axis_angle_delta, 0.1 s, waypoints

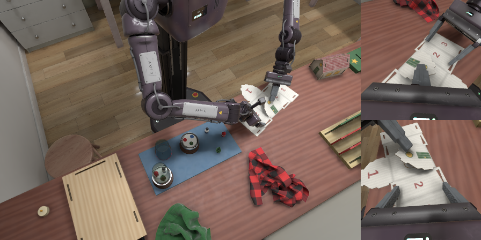R 451 84 17, 13 65 -75, 98 -20 0, 104. L 445 192 50, 45 -58 -67, -79 -61 0, 0. Base. Camera 625 -498 970, -36 27 -89, 62 78 -1

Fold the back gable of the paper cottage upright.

right position: 0.0 -0.1 -0.9; rotation: -0.69 0.10 -0.72 1.2
left position: -1.0 0.0 -2.1; rotation: -0.89 0.43 -0.12 0.1; gripper: 0.0
base: -0.1 0.1 0.0
